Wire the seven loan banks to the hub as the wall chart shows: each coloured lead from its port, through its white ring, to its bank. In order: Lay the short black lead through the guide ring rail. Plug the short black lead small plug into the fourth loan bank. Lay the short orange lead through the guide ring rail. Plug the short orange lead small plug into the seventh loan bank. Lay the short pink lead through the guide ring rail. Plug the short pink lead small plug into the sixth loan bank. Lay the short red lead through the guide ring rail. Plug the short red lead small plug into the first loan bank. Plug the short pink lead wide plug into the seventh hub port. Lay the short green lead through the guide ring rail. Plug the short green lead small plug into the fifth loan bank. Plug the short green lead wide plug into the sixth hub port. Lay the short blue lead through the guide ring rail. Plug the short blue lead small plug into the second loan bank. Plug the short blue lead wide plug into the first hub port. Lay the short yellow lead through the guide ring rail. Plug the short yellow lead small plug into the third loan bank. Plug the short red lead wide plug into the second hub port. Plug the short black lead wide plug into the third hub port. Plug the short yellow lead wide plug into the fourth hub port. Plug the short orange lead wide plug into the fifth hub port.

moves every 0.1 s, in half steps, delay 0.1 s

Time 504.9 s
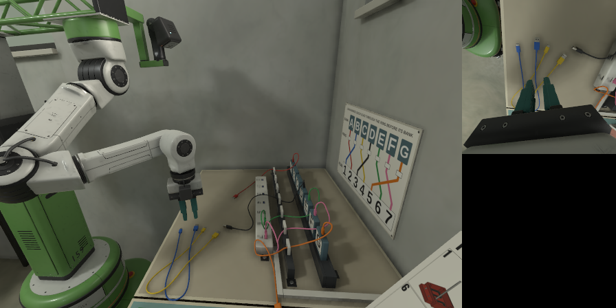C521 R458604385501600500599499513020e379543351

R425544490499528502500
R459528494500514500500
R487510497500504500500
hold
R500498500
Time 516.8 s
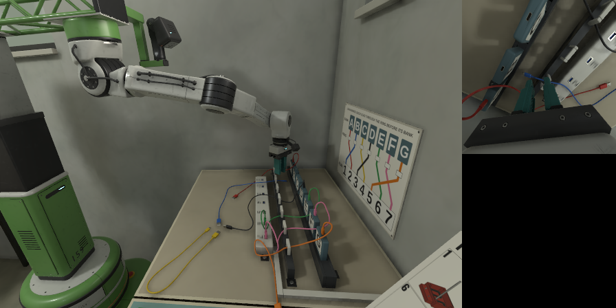C521 R549607464500600500422500437021e491514410

R503498505503542495500
R504498507503562495500
R504498507503568495500e500500498
R504500507502568493500e502498501
R506498509500568494500e499500502
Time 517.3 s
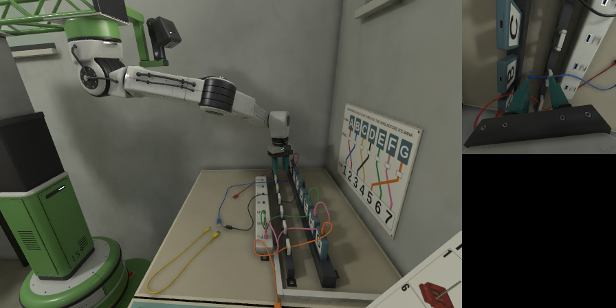C521 R550607465505600501402505483039e490515409

R502498510500568494500e499504502
R504498509500570492500e500504506
R504498507498570492500e501504512
R504500509499570494500e503506520
R504500509498568492500e504506522
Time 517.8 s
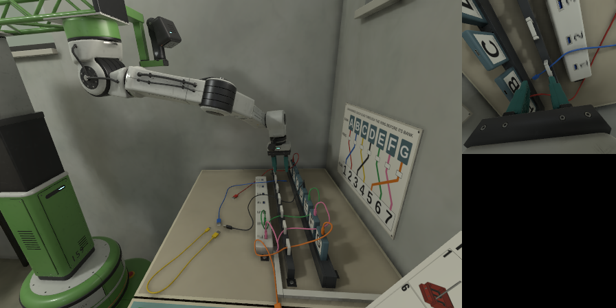C521 R552607468510599495411511544039e491516412

R504500509496568491500
R505502511492568492500
R507506511489568490500
R507510513487568489500e502514564
R508510514485566489500e503514582
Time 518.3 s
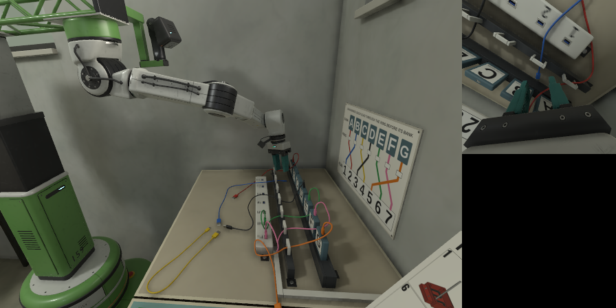C521 R553608470511597481453522586039e491519423

R505508513486552493500
R501504506493526498500
R500500500
hold
hold
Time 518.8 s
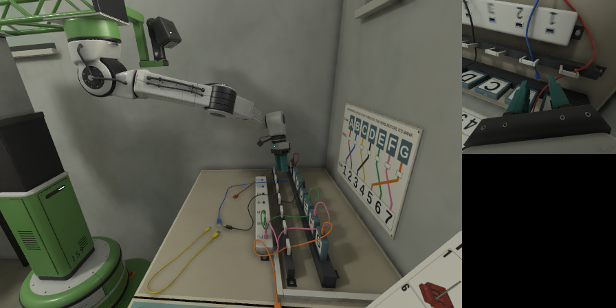C521 R554609472508596473475529593039e491521433

hold
R500498500500500500482
hold
hold
hold
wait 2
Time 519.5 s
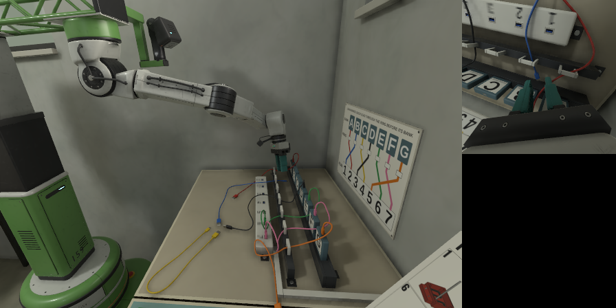C521 R554609472508596473475529593021e491521433

R500502498498500500500
R500514494489498507500
R499528488479496514500
R498534486475494517500
R495536481481496513500e461542611
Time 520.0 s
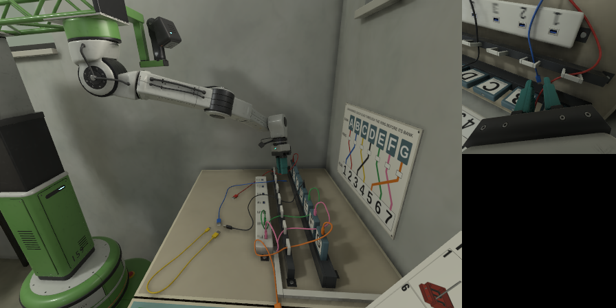C521 R554614470502592462470537588021e488527447

R493532481487498507500e459536599
R497522486e469528566
R500510494e483516529
hold
hold
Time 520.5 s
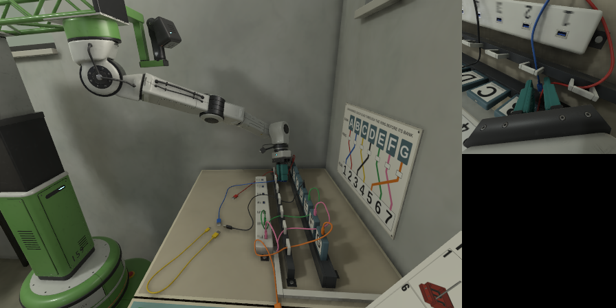C521 R554619467499590457468540586021e481532461

R498500500
hold
hold
hold
hold
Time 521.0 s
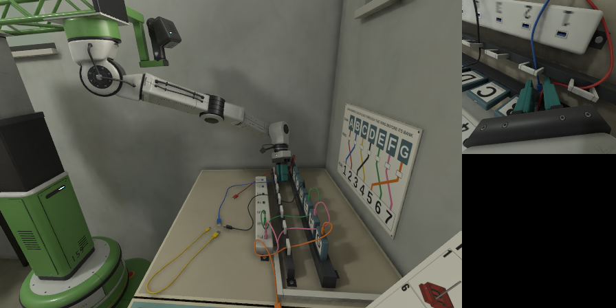C521 R553619467499590457468541586021e481532461

R495484505500500502500e524478459
R493466512e538462432
R495452512e536456433
R488450511e526456442
R489458507
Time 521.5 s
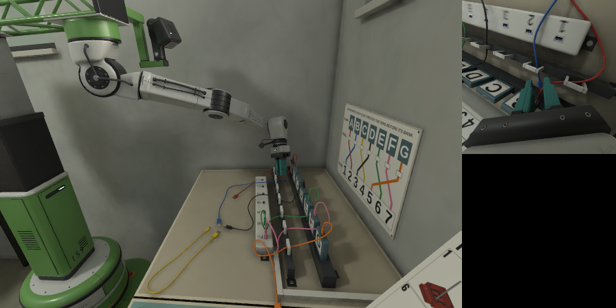C521 R552611470499590457468540586021e488524448

R492478502500500500500
hold
hold
R500498500
hold
hold
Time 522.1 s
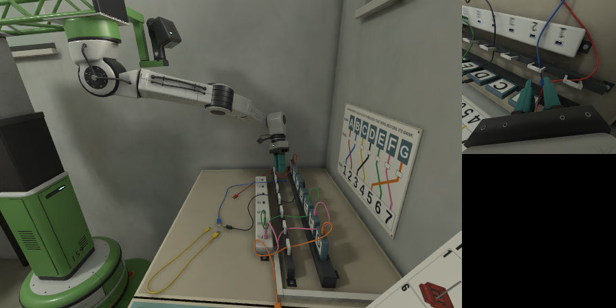C521 R551608470499590457468540586021e489522446

R500498500
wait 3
R498498500
R492498500 B503500500
R485498500 B507500500
R482500501 B510500500
R474500503 B511500500
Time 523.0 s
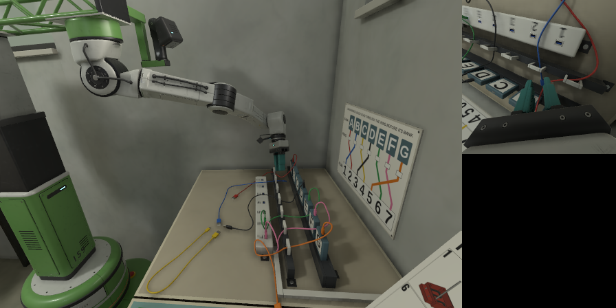C521 R551608470499590457468540586021e493521442

R472500503 B512500500
R474500503 B513500500
R476500502 B512499500
R480500501 B510499500
R485498500 B507500500
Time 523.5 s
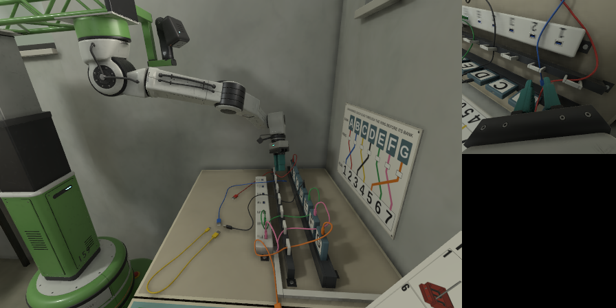C521 R551608470499590457468540586021e500520435

R492498502
R496498501
hold
hold
hold
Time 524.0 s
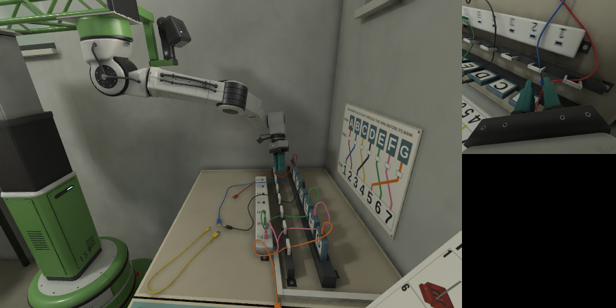C521 R551608470499590457468540586021e501519435

R510502481
R520506464
R518518464
R509528479
R504534491
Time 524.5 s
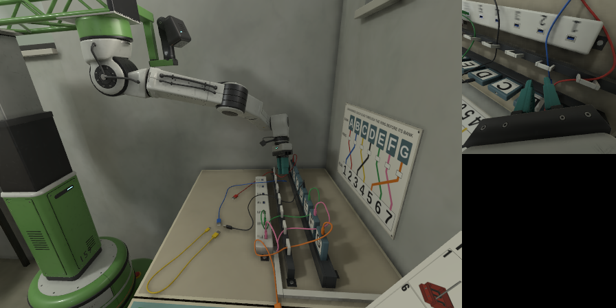C521 R554611464498590457468540586021e500522433

R503530497
R500524506
R498518515
R497512521
R497512519
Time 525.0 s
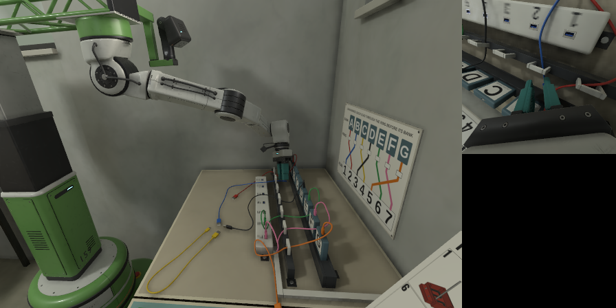C521 R554617466499590457468540586021e498527438

R499514511
R502516500
R501512498
R500504498
hold
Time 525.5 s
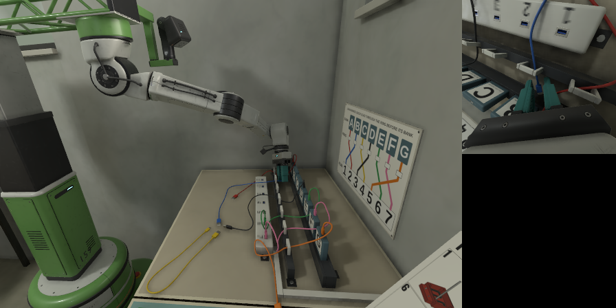C521 R554621467499590457468540586021e497529441

hold
hold
R500500500500500500478
hold
hold
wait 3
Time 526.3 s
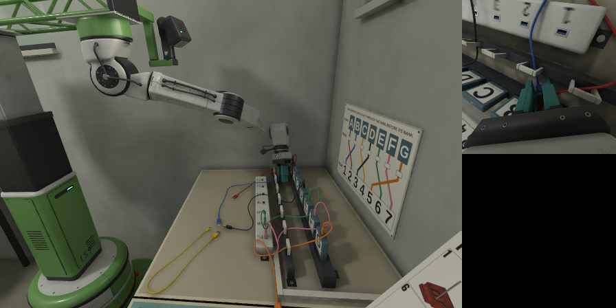C521 R554621467499590457468540586015e497529441

hold
hold
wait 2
R498466499500496500500e511468472
R494432493500490500500e526442450
R496414478500468502500
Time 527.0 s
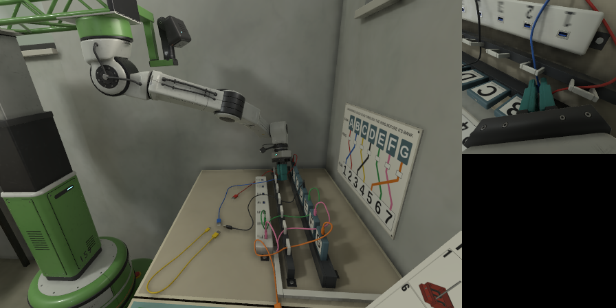C521 R553614466501590457465540585010e500523435

R495422466497444505500
R501434463494430508500
R505450470490428511500e507446447
R509464479487430512500e505452470
R513474484483430513500e502460483
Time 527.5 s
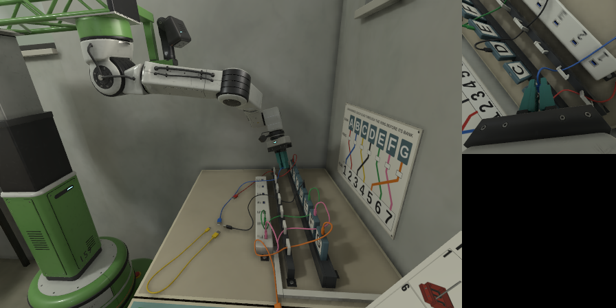C521 R554599459519589458422540548010e503508418

R516482490478430512500e503472497
R517486496477430508500e501470498
R516488500474430505500e502478500
R516486500474432503500e498494484
R517490502475432500500e496514470
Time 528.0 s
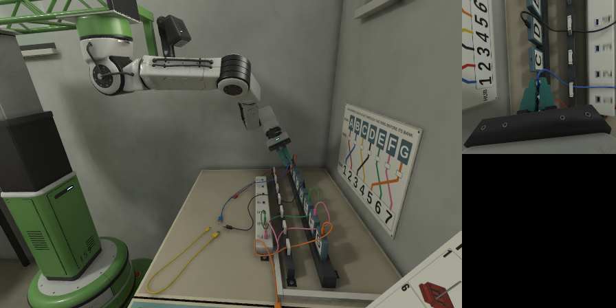C521 R558595458540581458408537484010e503502416

R517488502476432496500e494516462
R516490504473432492500e492522461
R518490508472432489500e486536452
R521494509471434483500e484548455
R523496510469438475500e481554459
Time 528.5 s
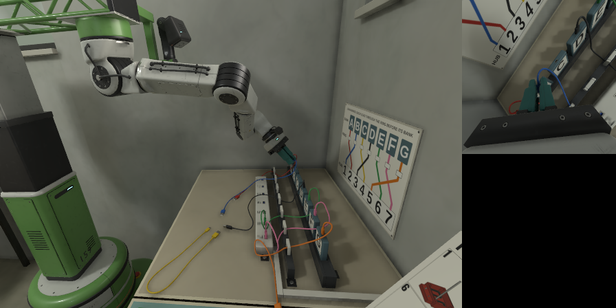C521 R563592459568568472439530427010e500509405

R526502512467442469500e475568459
R525506510468446465500e472572464
R518516508475454465500e469574467
R512524505482466472500e466572474
R505526503492482484500e473558484
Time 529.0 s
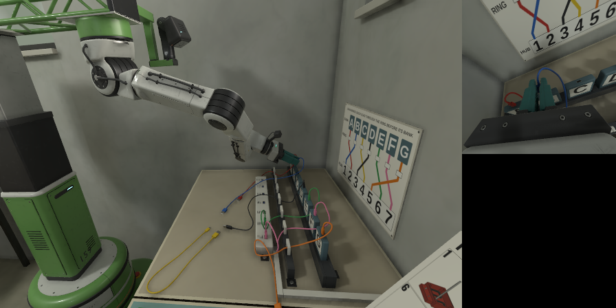C521 R568595461589544491481519404010e495523398

R502520500e482536492
Re491518496
R500504498500500500500
hold
hold
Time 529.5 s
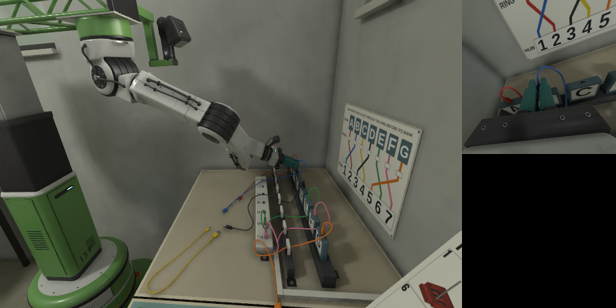C521 R568598462592539496488517402010e491532396

R503504497e498506499
R507504496e493512496
R509504494e490516494
R510504491e490514494
R508504490e492510494
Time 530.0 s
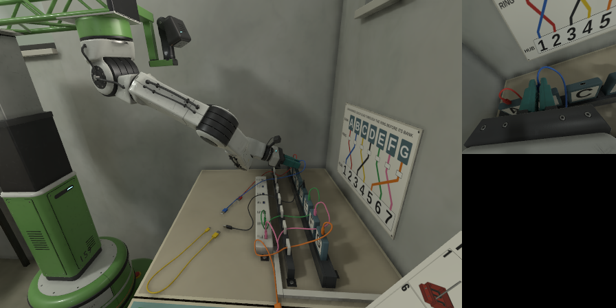C521 R570598461592539495488518402010e489534395

R501502489
R501502489
hold
hold
R503502495
hold
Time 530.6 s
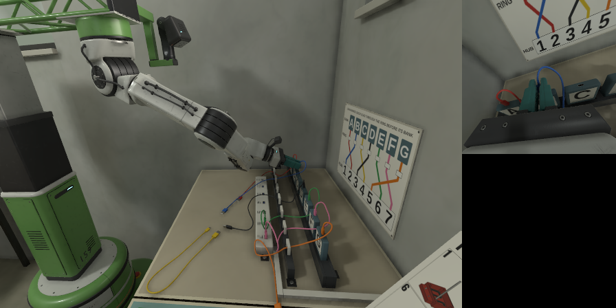C521 R570598460592539496488518402010e488535394

R503502495500500500500
R503504497500496500500e494506493
R502504500498500499500e487522497
R501506498495508495500e487534512
R500506498491508488500
R500504500487498481500
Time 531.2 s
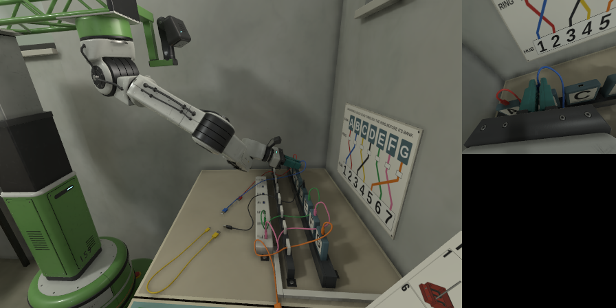C521 R569598460593536494487516402010e486540395

R498504500483494475500e487532512
R498506500481500474500
R496508501481504476500e489534530
R497510503485500481500e489526521
R498510500491496488500e488522509
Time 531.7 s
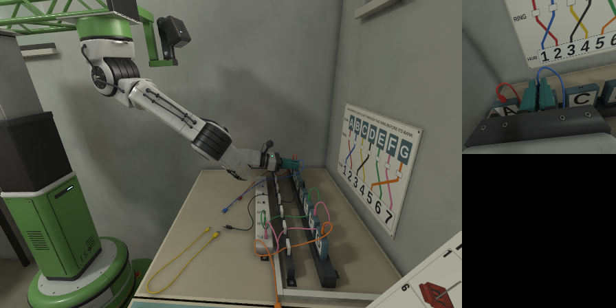C521 R568598461599514492491503400010e483548400

hold
hold
hold
R500512498
R500514500
R500516500
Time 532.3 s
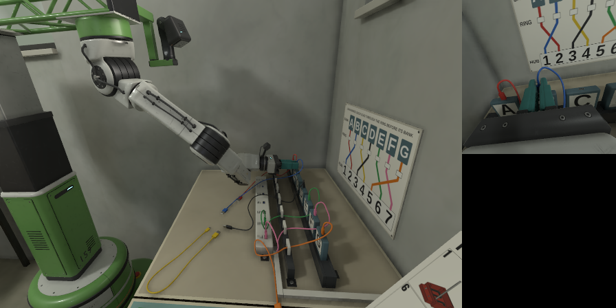C521 R568598462599508493493500400010e482549400

R498518500
R498518499
R498516499
hold
hold
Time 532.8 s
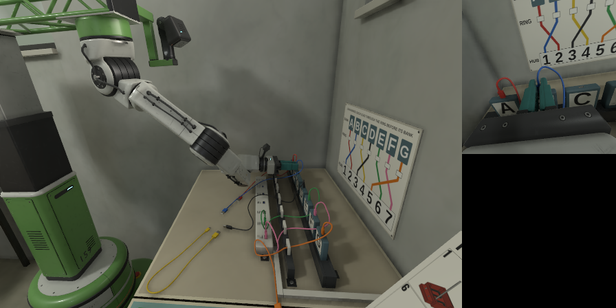C521 R568599462599508493493500400010e482550401

R500510500
R500504500
R500502500
hold
hold
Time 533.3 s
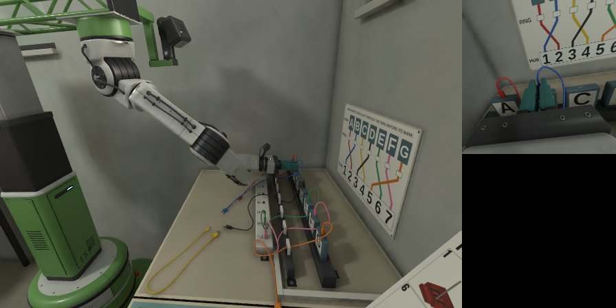C521 R568599462599509493493500400010e482550400

R500500500500500500500
hold
hold
hold
R500500500500500500510
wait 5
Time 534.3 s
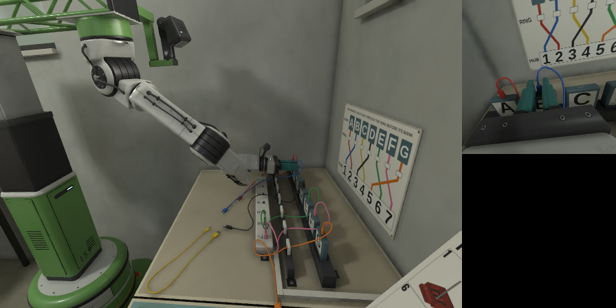C521 R568599462599509493493500400020e482549400

hold
hold
R464498503500500502503
R427496506500500508500
R405492510503500526500
R403490508503496545500
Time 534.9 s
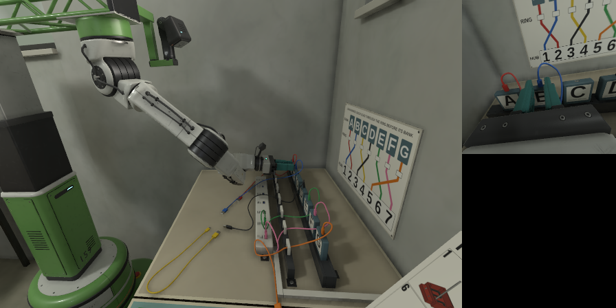C521 R558599463599514493493500400023e479551395

R405490502502490557500e488466431
R409492490500482564500
R415498476496472563500
R421506465492462558500
R424510455489456554500
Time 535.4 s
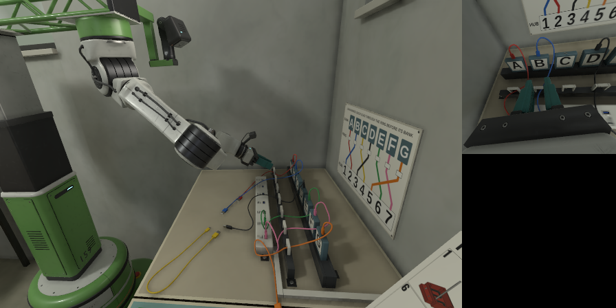C521 R535597461579561507509499400023e476536374

R425512449489452552500
R426512447484452552500
R428512446479452549500e509370471
R429510448475450546500e515384494
R428510446472452544500e518404508
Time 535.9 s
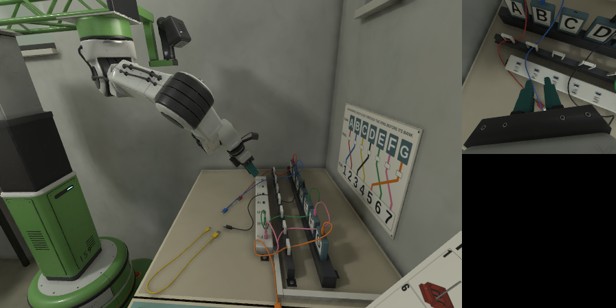C521 R515601448538590521550499413023e477504363

R428512446467452541500e521428517
R428516446466452538500e517462516
R428528446470456528500e507500504
R431538448478462518500e489530488
R436548452488470509500e476546477
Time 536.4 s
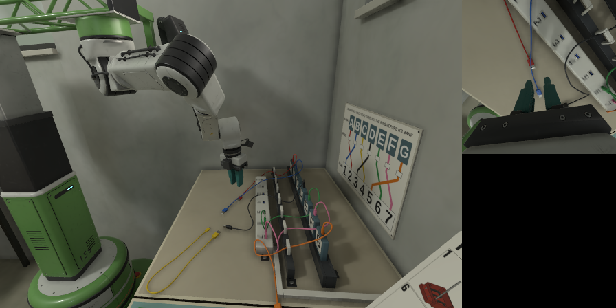C521 R497606434503600503580499441023e478498364

R446548460495476503500e473540476
R467532477e481526484
R488512493500494500500
hold
hold
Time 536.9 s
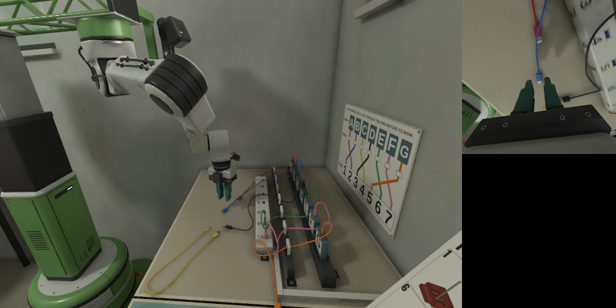C521 R488614428501600500588500453023e474504360

hold
hold
R500500500
R501500498
hold
R500500500
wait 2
R500528502500508500500
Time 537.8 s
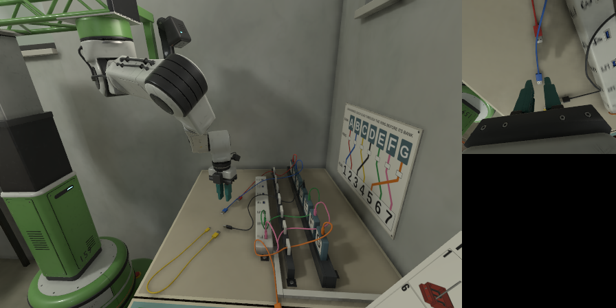C521 R488614428500600500588500453023e474504360

R501554504500514500500
R501556504500512502500
R503540503500506500500
R500530502
R498524500
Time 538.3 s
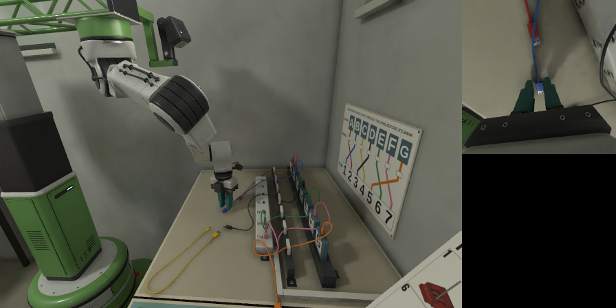C521 R488626429500600500584500446023e474515362

hold
R500504500
hold
hold
hold
R500498500500500500497
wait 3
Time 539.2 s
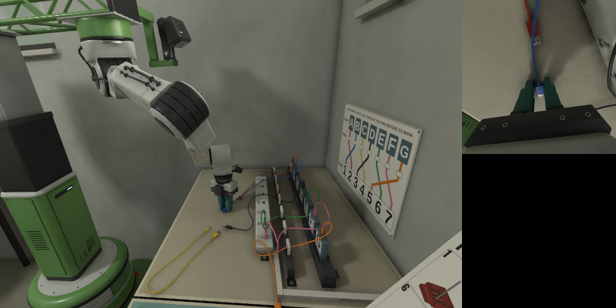C521 R488627428500600500584500446020e473516362

R500500500500500500497
hold
R500500500500500500497
hold
R500500500500500500497
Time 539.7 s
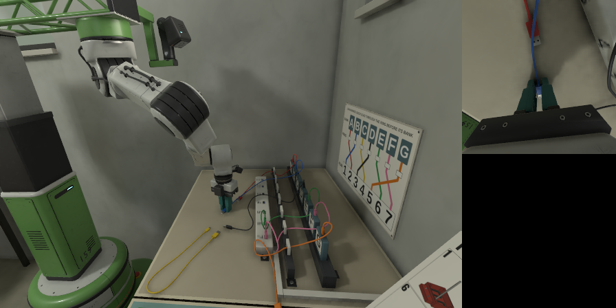C521 R488627428500600500584500446015e474516362

hold
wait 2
R501470504500520500500e472514478
R502446508500542500500e457520468
R506450515501558498500
R510470522501568498500
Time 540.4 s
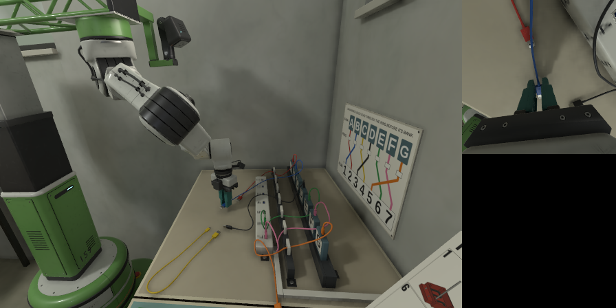C521 R489620430501600500568500427015e467520358

R511480526501574498500
R511482526501574498500
R510484524501574498500
R510484524501574496500
R511484526499574496500
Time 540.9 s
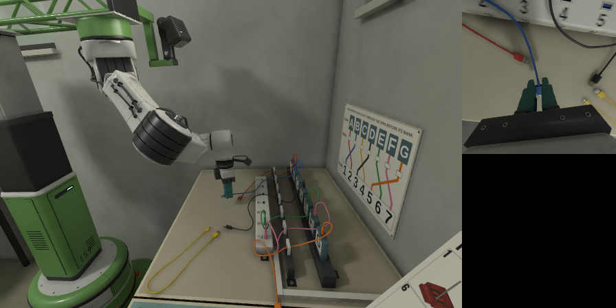C521 R492615437504600500508500400015e462532359

R511484526499574496500e485560522
R511486526499574494500
R511490526499572494500
R512492530496572493500e506546540
R512496530494574491500e512544548
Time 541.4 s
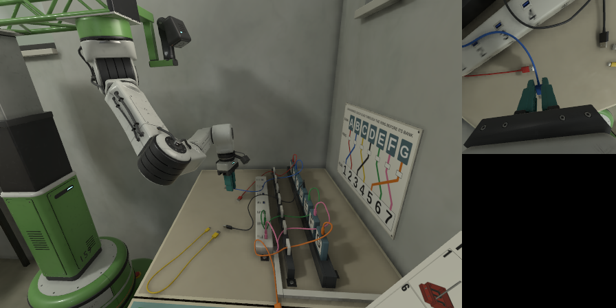C521 R495612443507600495445500417015e460546367

R512498530491574490500
R512500530489572490500
R510500530488572493500e534524561
R510500530486572495500e560490555
R512500530486572495500e570472554
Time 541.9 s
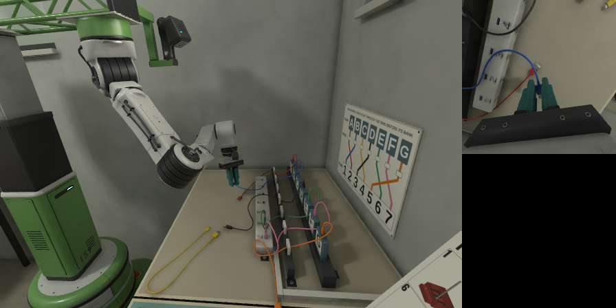C521 R498612451506598480405499468015e468554382

R512500532487572497500e568466555
R512500532485574500500e566462555
R512500530486574502500e562458556
R510500530486572503500e557454551
R510498532488572503500e552448551
